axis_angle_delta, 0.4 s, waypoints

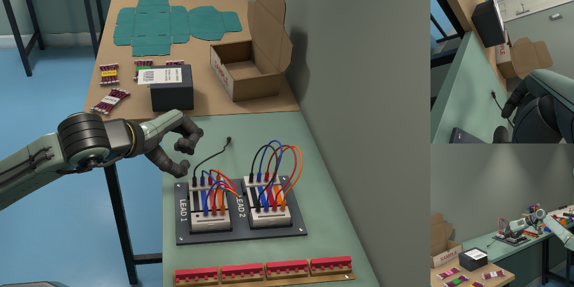R 532 115 62, 65 -3 -76, 30 93 22, 6, tips 22 38 129, 24 75 131, 8 52 90, -13 48 79. Base. Camera 516 -525 633, 8 77 -64, 100 -9 1

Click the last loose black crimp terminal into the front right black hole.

position: 3.2 3.7 0.1; rotation: 0.43 0.46 -0.78 26.2; gripper: 0.7; thumb: 0.0 0.0 0.0; index: 0.0 0.0 0.0; middle: 0.0 0.0 0.0; ring: 0.0 0.0 -0.1
base: 0.0 0.0 0.0
